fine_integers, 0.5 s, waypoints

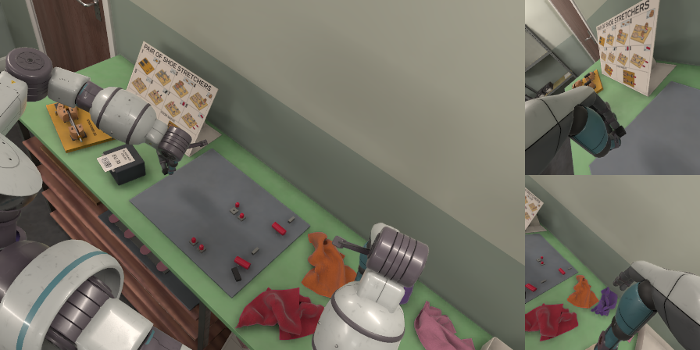R 465 -672 458, 0 0 -100, 100 0 0, 119, tips 21 -14 152, 30 130 154, 6 130 155. L 710 56 121, 0 -1 -100, -50 -86 1, 10, tips 22 -41 153, 32 -72 154, 11 -70 154. Base. Camera -152 -605 1303, 64 23 -74, 46 -88 13
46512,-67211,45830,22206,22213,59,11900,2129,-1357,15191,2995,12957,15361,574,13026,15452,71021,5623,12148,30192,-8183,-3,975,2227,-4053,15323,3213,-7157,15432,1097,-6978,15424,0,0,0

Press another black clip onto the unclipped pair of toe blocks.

46516,-67209,45840,22207,22212,25,11900,2124,-1353,15192,2996,12954,15362,572,13023,15453,73759,26220,13118,30015,-8619,-23,54,2621,-7562,13915,2988,-5446,14736,702,-5356,14530,-7,2,-1
